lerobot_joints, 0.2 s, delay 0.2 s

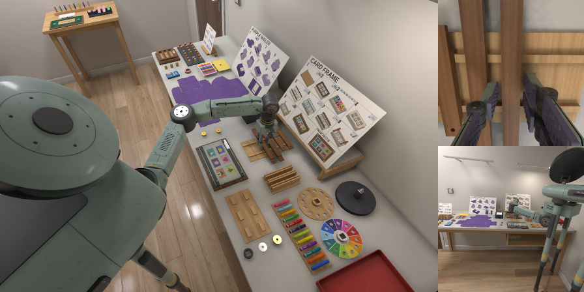R joints -23 98 90 76 -97 -92 -107, 812 -159 35, 0 0 -100, -80 60 0, 30. Torso joints 620. Base. Camera 92 -416 920, 51 38 -77, 55 -83 -4
{"j1.pos": -23.1, "j2.pos": 97.5, "j3.pos": 90.1, "j4.pos": 76.2, "j5.pos": -97.0, "j6.pos": -91.8, "j7.pos": -106.6, "grip.pos": 25, "t1.pos": 620.1, "forward.pos": 0.0, "left.pos": 0.0, "turn_left.pos": 0.0}

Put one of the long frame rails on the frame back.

{"j1.pos": -23.1, "j2.pos": 97.5, "j3.pos": 90.1, "j4.pos": 76.2, "j5.pos": -97.0, "j6.pos": -91.8, "j7.pos": -106.6, "grip.pos": 11, "t1.pos": 620.1, "forward.pos": -0.1, "left.pos": 0.0, "turn_left.pos": 0.0}
